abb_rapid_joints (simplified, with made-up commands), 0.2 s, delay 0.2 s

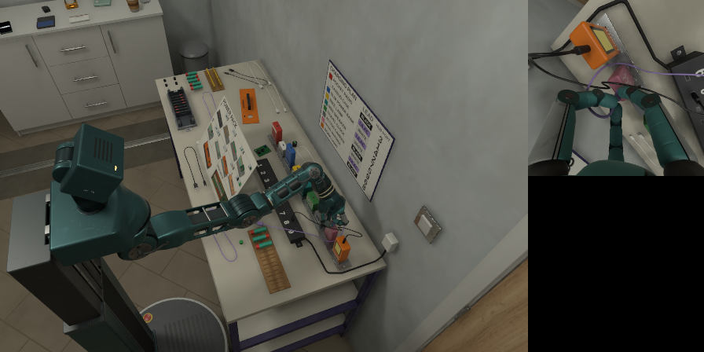R joints -11 64 42 -46 -84 -109, 726 22 125, 19 -11 -97, -45 87 -19, 3, tips 0 -7 135, 11 6 155, -9 5 136. Torso joints 616. Base. Camera 226 -608 1298, 22 60 -77, 95 -33 1
MoveAbsJ [-10.9,64.3,42.5,-46.4,-83.7,-108.8], v10, fine, tool0;
g_MoveTo 2.9;
Set_thumb [0.0,-6.6,135.0];
Set_index [10.6,6.1,155.1];
Set_middle [-9.0,5.2,135.9];
Set_torso [615.9];
Set_base [0.0,0.0,0.0];

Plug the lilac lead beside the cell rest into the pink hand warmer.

MoveAbsJ [-10.9,64.7,38.2,-46.6,-81.7,-106.7], v100, fine, tool0;
g_MoveTo 0.0;
Set_thumb [0.0,3.1,128.2];
Set_index [3.2,1.9,153.8];
Set_middle [4.7,-3.0,124.7];
Set_base [-0.1,0.0,0.0];
